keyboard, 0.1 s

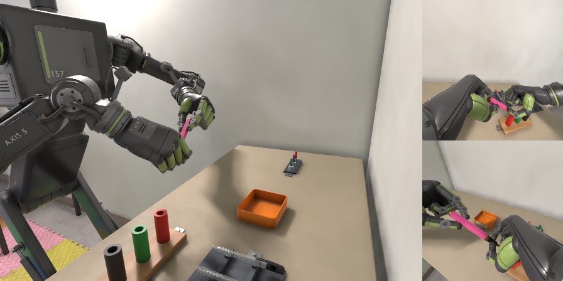R -86 182 480, 19 83 52, 94 1 -35, 0, tips 18 36 105, 19 55 108, 7 45 63, -10 43 56, -22 41 51. L -63 119 546, -30 54 -79, -85 22 47, 1, tips 14 -36 124, 16 -58 125, 7 -45 63, -10 -43 56, -22 -42 51. Base. Camera 1087, -1 27 96, 100 4 0

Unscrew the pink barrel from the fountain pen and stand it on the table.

L> i4 q6 j9 x1
